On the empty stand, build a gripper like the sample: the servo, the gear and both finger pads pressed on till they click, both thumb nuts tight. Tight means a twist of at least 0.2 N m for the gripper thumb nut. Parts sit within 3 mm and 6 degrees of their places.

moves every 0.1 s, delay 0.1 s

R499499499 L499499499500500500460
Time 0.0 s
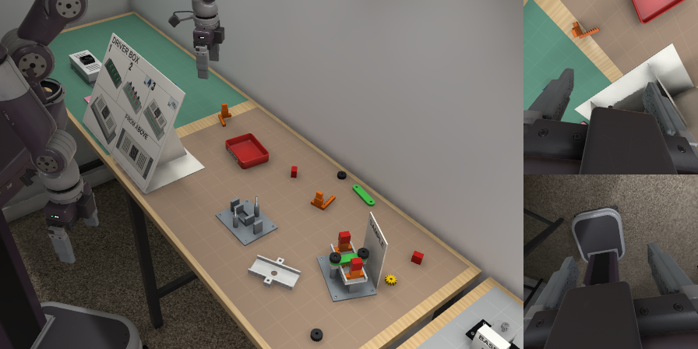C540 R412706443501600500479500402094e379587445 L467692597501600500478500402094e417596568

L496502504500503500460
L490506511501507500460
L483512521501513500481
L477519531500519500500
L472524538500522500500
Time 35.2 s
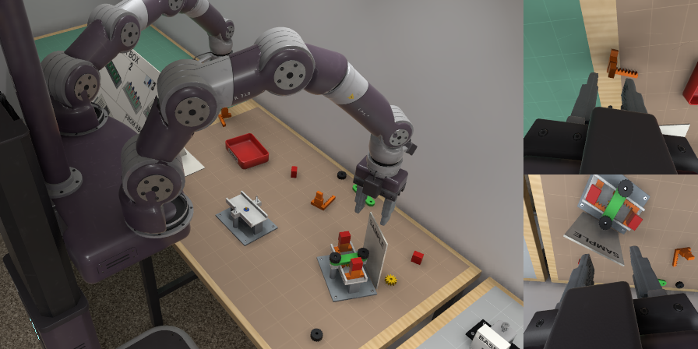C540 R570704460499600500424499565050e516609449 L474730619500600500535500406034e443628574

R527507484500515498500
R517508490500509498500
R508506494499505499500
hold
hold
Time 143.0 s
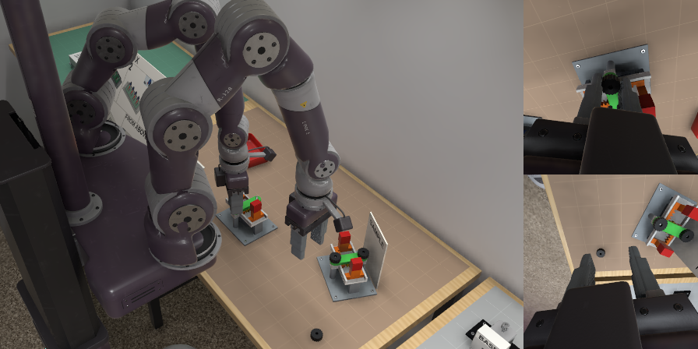C540 R529703439500600500571500571047e500583429 L490730495500600500477500597024e472605495

L499499500500477500500
L498499500500458500500
L498499500500449500500
L499500500500447500500
L499500500500448500500
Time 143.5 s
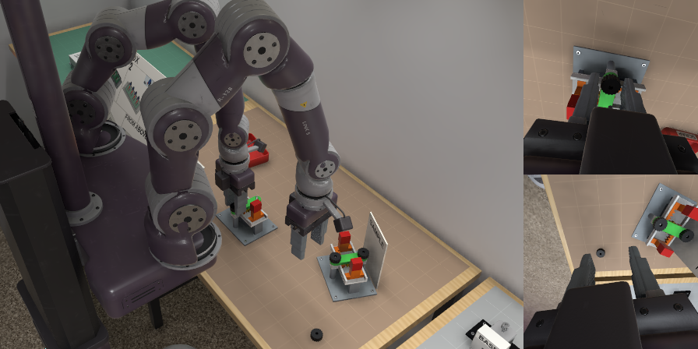C540 R529703439500600500571500571047e500583429 L490730495500600500424500565031e472605495

L499499500501447500500
L499499500501447500500
L498499500500447500500
L498499500500448500500
L499500500501448500500
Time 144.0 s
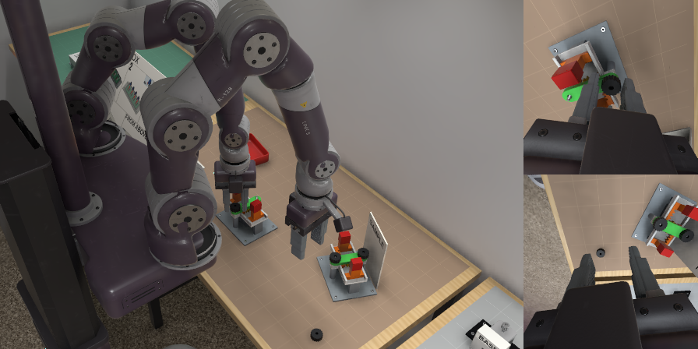C540 R529703439500600500571500571047e500583429 L489730495500600500404500472031e471605495

L499500500501448500500
L499499500500447500500
L499499500500447499500
L499499500500447499500
L498499500500447500500
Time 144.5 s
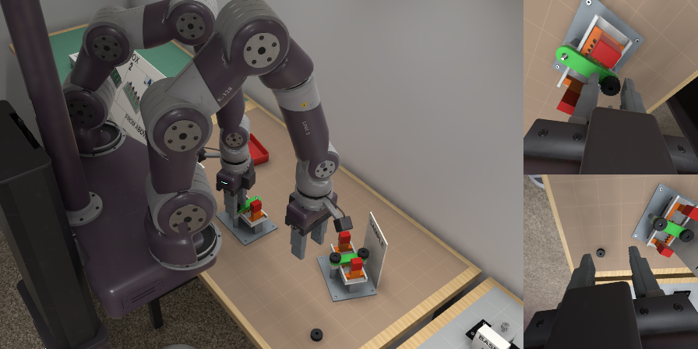C540 R529703439500600500571500571047e500583429 L490730495500600500471500404031e471606495

L498499500500448500500
L499500500500448500500
L499500500500448500500
L499499500500447500500
L499499500500451500468
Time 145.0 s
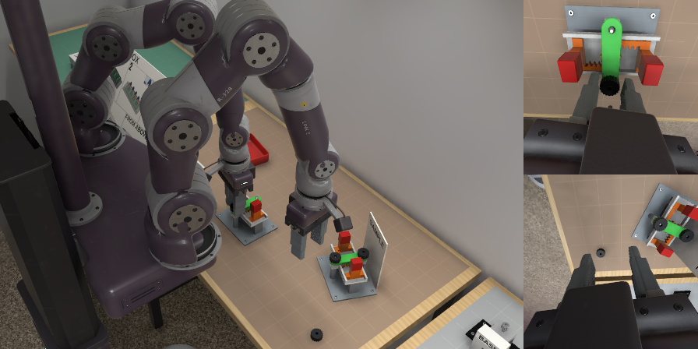C540 R529703439500600500571500571047e500583429 L489730495499600500564500423031e471606495

L499499500500470500500
L500499500500493499500
L500499500500521499500
L500499500500543500500
L500499500500552500500
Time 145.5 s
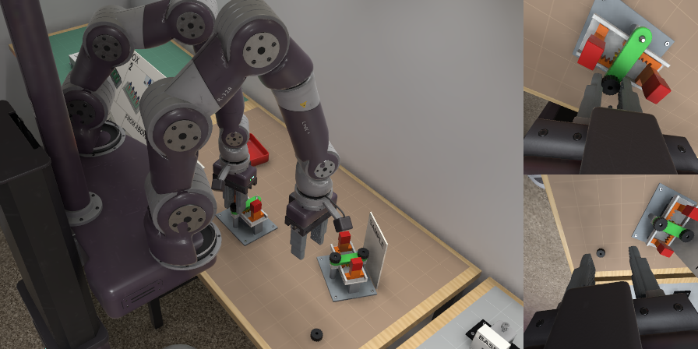C540 R529703439500600500571500571047e500583429 L489730495499600500574500433025e471606495

L500499500500553500500
L500499500499553500500
L500499500499553500500
L500499500499554500500
L500499500499554500500
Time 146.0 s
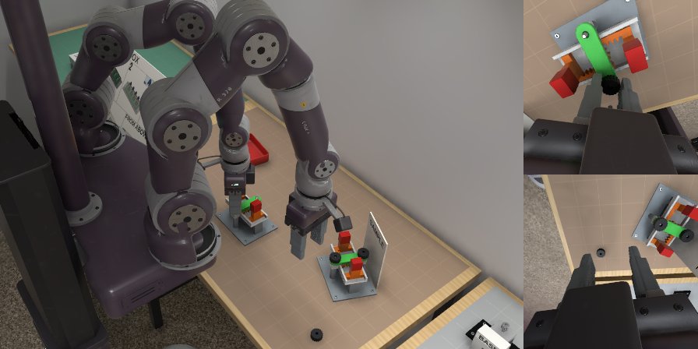C540 R529703439500600500571500571047e500583429 L489730495499600500485500401025e471606495

L500499500499553500500
L500499500499553500500
L500499500499554500500
L500499500499554500500
L500499500499553500500
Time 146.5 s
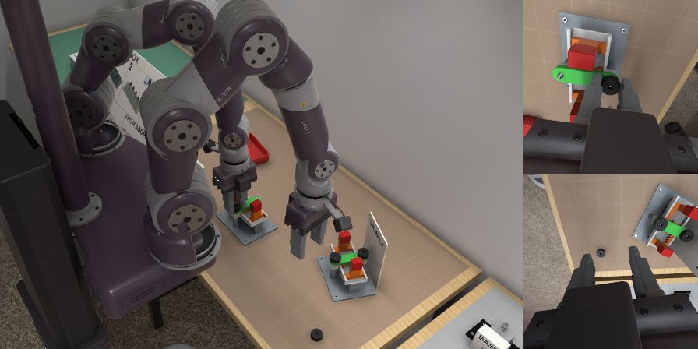C540 R528703439500600500571500571047e500583429 L489730495500600501409500459025e471606495

L500499500500553500500
L500499500500554500500
L500499500500554500500
L500499500500554500500
L500499500500554500500
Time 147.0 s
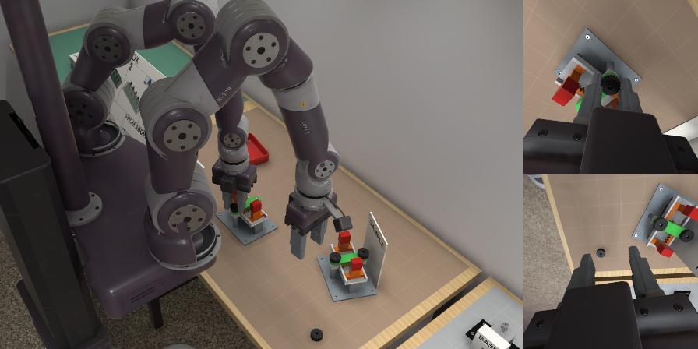C540 R529703439500600500571500571047e500583429 L489730495500600501415500553025e472605495

L500499500500553500500
L500499500499550500500
L500499500499532500500
L500499500500512499500
hold
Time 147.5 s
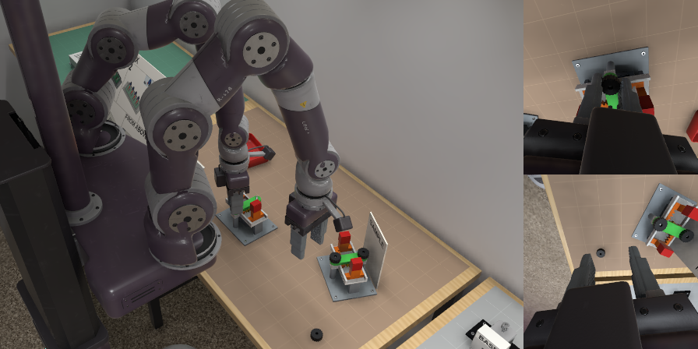C540 R529703439500600500571500571047e500583429 L489730495500600500476500597024e472605495

hold
hold
L500499500500500500515
L500499500500500500508
hold
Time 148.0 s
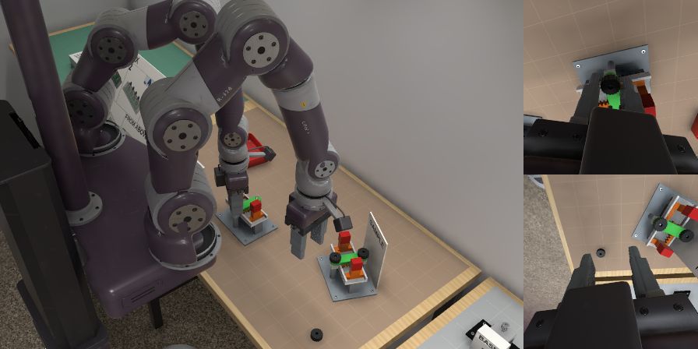C540 R529703439500600500571500571047e500583429 L490730495501600500477500597039e472605495

hold
hold
hold
hold
R499500499 L498498500
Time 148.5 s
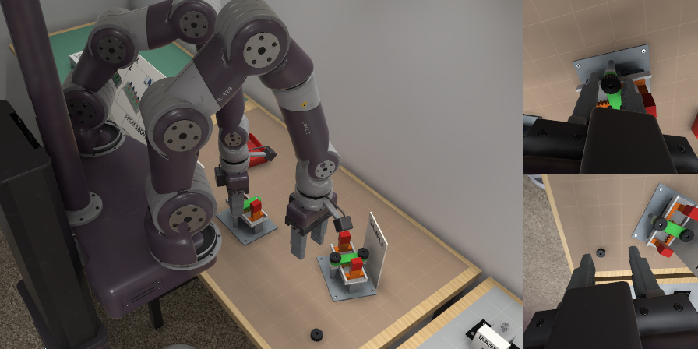C540 R529703439500600500571500571047e500583429 L490730495500600500477500597032e472605495

R500508493500499500500 L498490500
R503518485500498499500 L498480501
R507532476500496499500 L497472506500498500500
R509542469500495500500 L496469514500495500500
R509546466499495499500 L492478531500488501500
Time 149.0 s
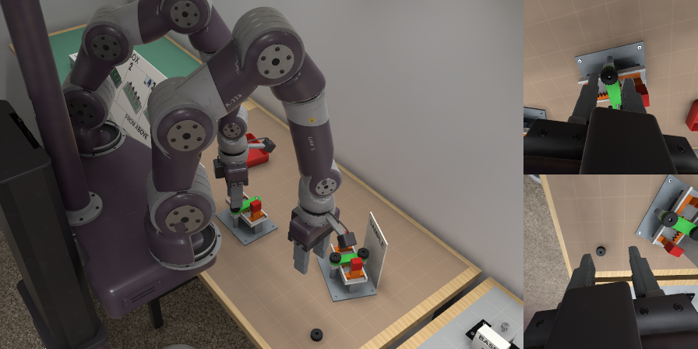C540 R531714431500600501568500574047e513592426 L489721497501600500475500597032e465596497

R506546468499495499500e533540479 L487490548500481501500e494494516
R504540475499495499500 L484497556500478501500
R503533481 L483501558500478500500
R502523489500498499500e517522489 L483503558501478500500
R501514495e511514494 L483505557501478501500
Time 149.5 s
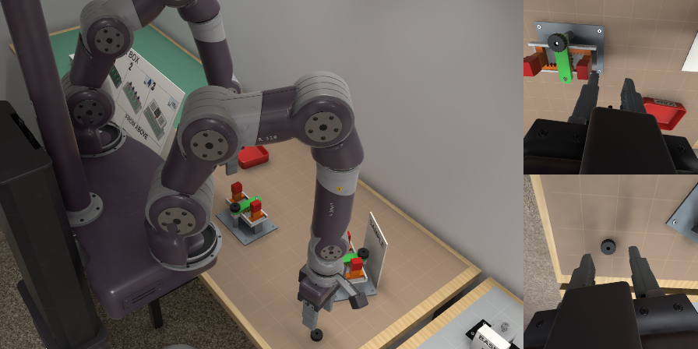C540 R535736417499600500562500579047e528610417 L482717523501600499443501582032e459594516

R501506498e503507498 L484507557501479501500
L484509556501480501500
R499498500 L484509555502482500500
L485510551502483500500
L488511543501485500500
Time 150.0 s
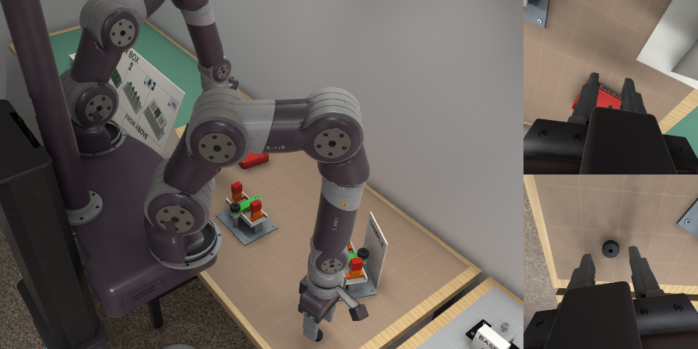C540 R535738416500600500561500579047e529612416 L474722553501600499418501557032e454601536

L491512534501488501500
L494511522502492501500
L496509512502496500500
L497505504
hold
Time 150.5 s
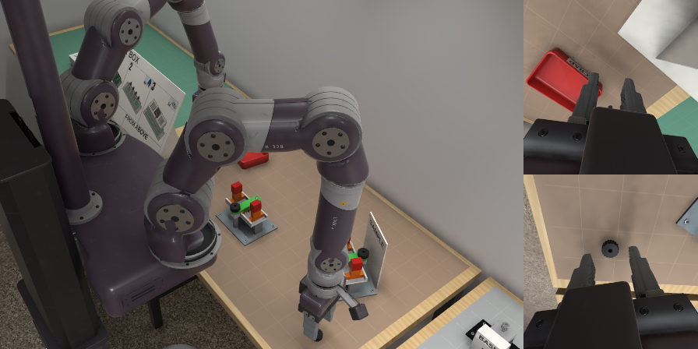C540 R535738416500600500561500579047e528612417 L471727566500600500410500543032e452606543

hold
hold
hold
hold
R499499501
hold
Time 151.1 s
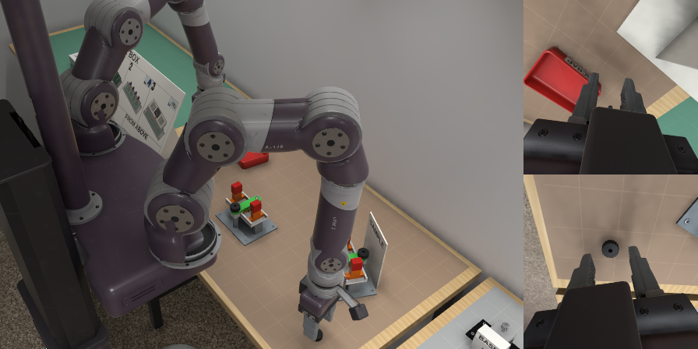C540 R535738417500600500561500579047e528612417 L470728566500600501410500543032e452606543

hold
hold
R498507499500500499490
R498514498e514514498 Le498503498
R499515498
R500513499
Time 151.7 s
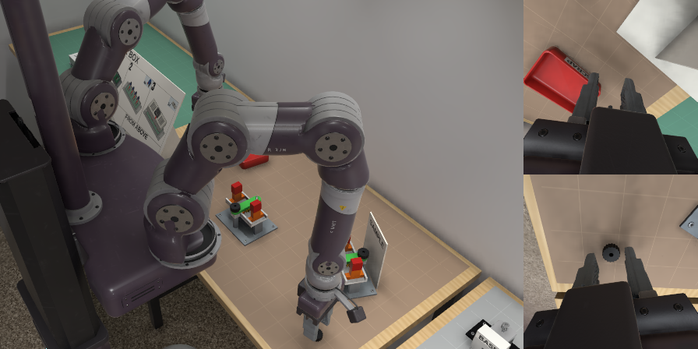C540 R535742416500600500561500579037e532617416 L470728566500600501410500543032e452607542

R499510499
R499506500
R499502500
hold
hold
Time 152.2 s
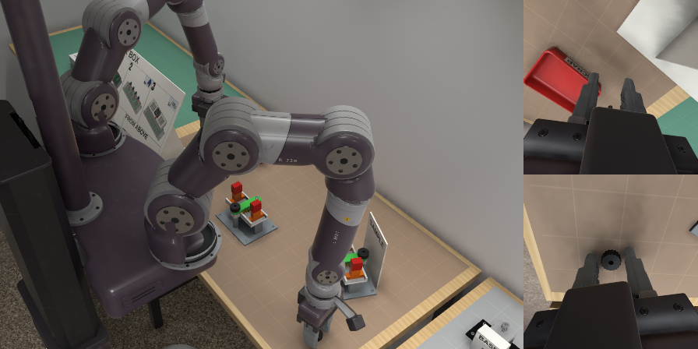C540 R535746416501600500561500579037e534620416 L470728566500600501410500543032e452607542

R499499500500500500463
hold
hold
hold
hold
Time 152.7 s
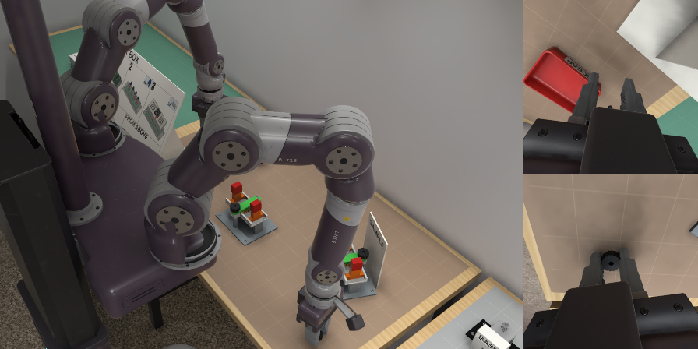C540 R535746416501600500561500579024e534620416 L470728566500600501410500543032e452607542

hold
R498489501500499500500
R497478506500497501500
R495469520500490501500
R492464533500483500500
R486464541500478500500
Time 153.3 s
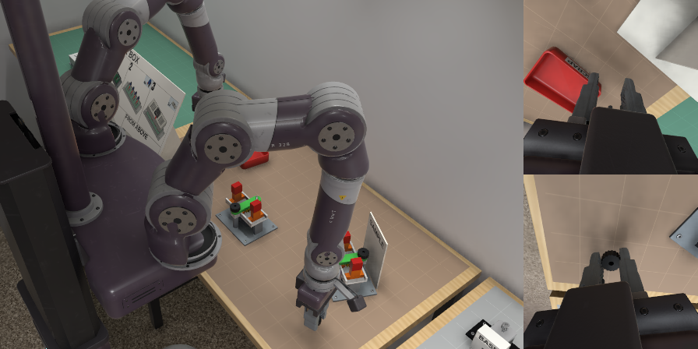C540 R533734424501600500549500587024e527608424 L470727566500600501410500543032e452607542

R480468544500476501500e477470537 Le500500499
R480471546500474501500e477473538 Le500500499
R481474547500473500500e471477535
R481477549500473500500e464482530
R481479551500473500500e465485527
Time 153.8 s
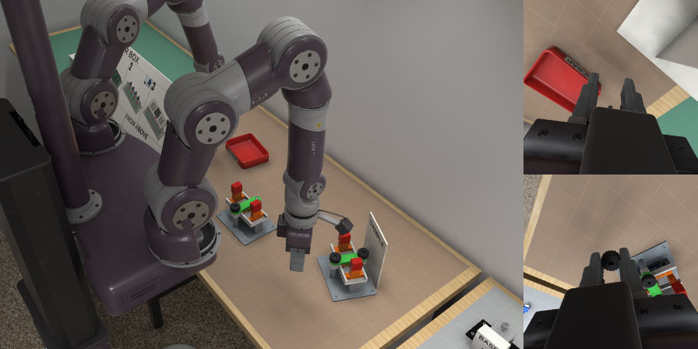C540 R523719450501600499503501600024e510594443 L470728566500600501410500543032e452607542

R480481553501472501500
R480483554501471502500
R480486555501471502500
R480490555501471501500
R479495555502470501500
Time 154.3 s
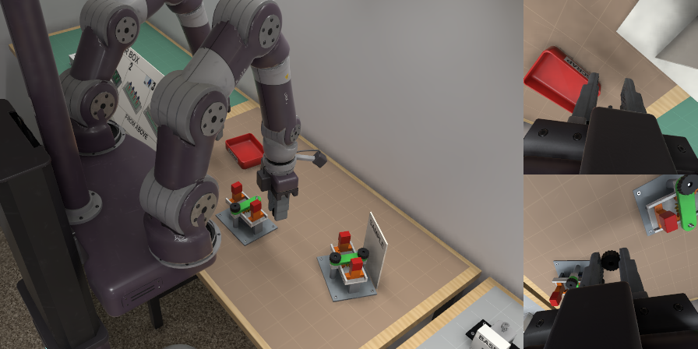C540 R512711479501600499452502588024e496590456 L470728566500600501410500543032e451607542

R479501555502471501500
R481513551501473501500
R484523544501477501500
R490529529502484501500
R494530515502491501500
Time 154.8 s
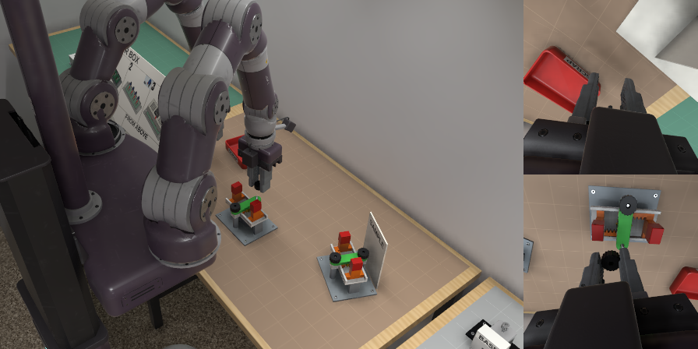C540 R503719503500600499419501559024e491601472 L470728566500600501410500543032e451607542

R497524506
R499516501501499500500
R500507499
hold
hold
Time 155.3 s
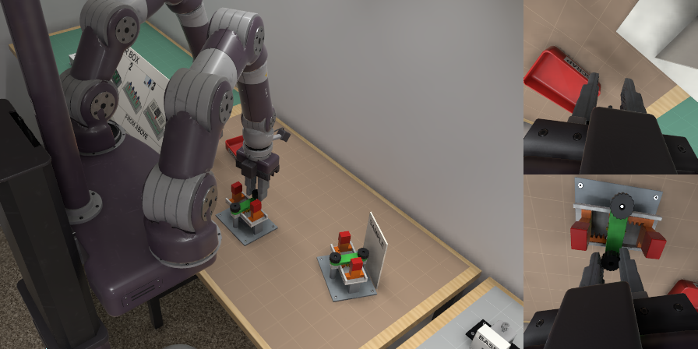C540 R503727505499600500417500556024e492607477 L470728566500600501410500543032e451607542

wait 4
R500499498
hold
hold
hold
R499500500501500499500
R499500502
R499501501
R500501499500501500500
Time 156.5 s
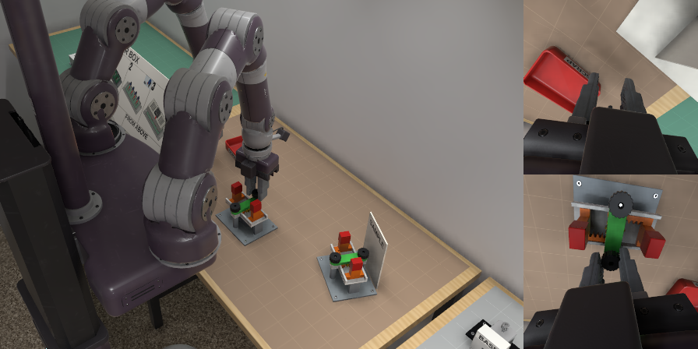C540 R503727505500600501417500556024e492608477 L470728566500600501410500543032e451607542

R500502499500504500500
R500503499500509500500
R499503499500520500500
R499503498500532499500
R499502498500540499500
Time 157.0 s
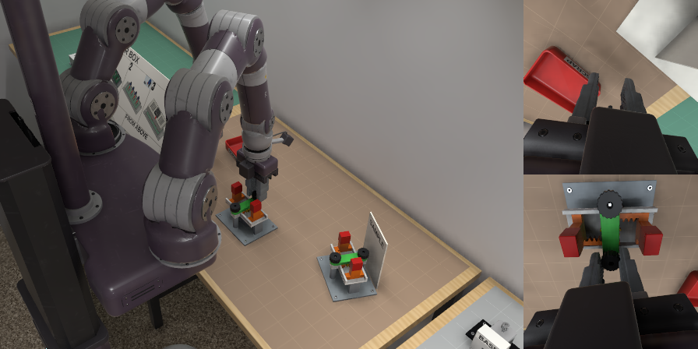C540 R503729506501600500438500578024e492609478 L470728566500600501410500543032e451607542

R499501498500541500500
R499501498500526500500
R499501498500509500500
hold
R499501498500500500500
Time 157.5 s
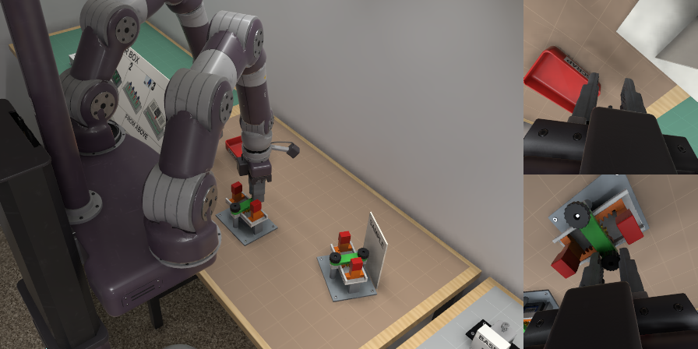C540 R502729506501600500473500596024e492609478 L470728566500600501410500543032e451607542

hold
R499501498500503500500
R499501498500521500500
R499501498500541500500
R499501498500551500500
R499501498499552500500
